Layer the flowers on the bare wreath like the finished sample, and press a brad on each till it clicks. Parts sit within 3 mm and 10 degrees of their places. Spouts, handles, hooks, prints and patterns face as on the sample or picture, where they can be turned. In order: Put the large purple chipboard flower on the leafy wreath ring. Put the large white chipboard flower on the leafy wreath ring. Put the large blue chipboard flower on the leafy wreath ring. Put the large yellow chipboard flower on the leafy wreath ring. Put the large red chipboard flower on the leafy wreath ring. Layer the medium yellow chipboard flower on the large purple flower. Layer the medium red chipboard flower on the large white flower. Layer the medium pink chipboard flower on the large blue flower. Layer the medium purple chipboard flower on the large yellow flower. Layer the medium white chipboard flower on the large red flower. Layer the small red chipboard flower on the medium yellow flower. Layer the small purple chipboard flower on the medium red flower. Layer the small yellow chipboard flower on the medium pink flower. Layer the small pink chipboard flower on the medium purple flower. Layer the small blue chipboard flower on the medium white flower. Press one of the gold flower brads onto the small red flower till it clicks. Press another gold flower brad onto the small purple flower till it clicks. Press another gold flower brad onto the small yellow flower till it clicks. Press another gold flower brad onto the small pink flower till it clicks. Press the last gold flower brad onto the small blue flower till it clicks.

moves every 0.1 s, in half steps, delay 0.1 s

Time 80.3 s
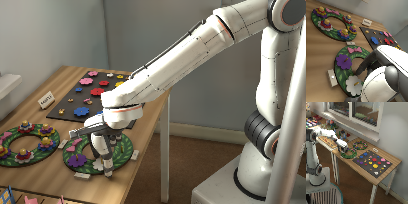C531 R463664442500600500453500588049t521518677i521614678m509562603r486558591l469557581e571551441

hold
R502496501r500499502l500499501
R502488501l501499501
R500478504
R494466518
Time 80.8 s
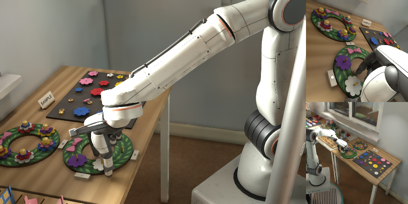C531 R463662442500600500453500588050t521517677i521615678m509562605r486557594l470556584e572551442

R487456534l500500501
R477456559
R465460584500502500500
R461470598
R459480601502502501500
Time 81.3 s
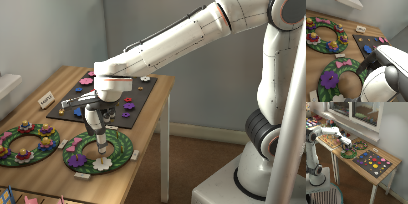C531 R456652457500600499453501588050t521517677i521615678m509562605r486557594l469556585e573551443

R458488603502504501500
R458492603
R459498601503502502500
R459500601503502502500
R458506603503504502500
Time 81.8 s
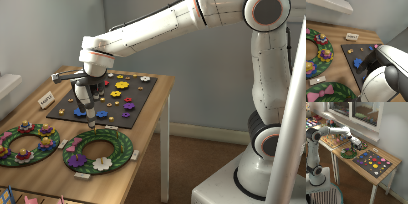C531 R445650485501600499455502589050t521517677i521615678m509562605r486557594l469556585e564552446

R460512604
R465520588
R469522577502502504500
R481524549
R491522527
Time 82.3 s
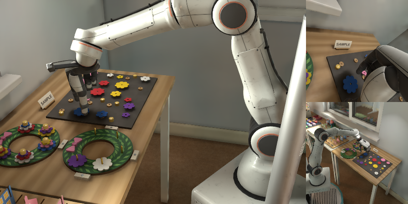C531 R435654509501600499457501590050t521517677i521615678m509562605r486557594l469556585e550557453

R497514510
hold
hold
R503498499
R503500499t500503500i500497500
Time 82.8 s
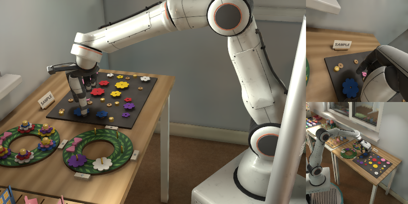C531 R434657511500600500457500590050t521517677i521615678m509562605r486557594l469556585e547558455

R503510499t500505500i500495500
R504520500t500505500i500495500
R504526500t500504500i500494500
R503520499t500504500i500494500
R503510499t500504500i500494500
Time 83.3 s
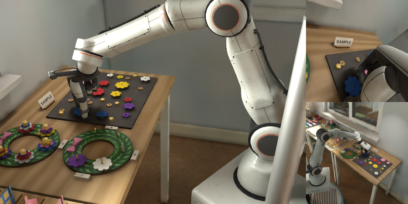C531 R435662511500600500457500590041t522523677i521608678m509562605r486557594l469556585e546559455

Rt500504500i500493500
Rt500505500i500493500
Rt500505500i500493500
Rt500505500i500492500
Rt500502499i500496499
R503500499t500504499i501494498m500500498r500500497l501500498
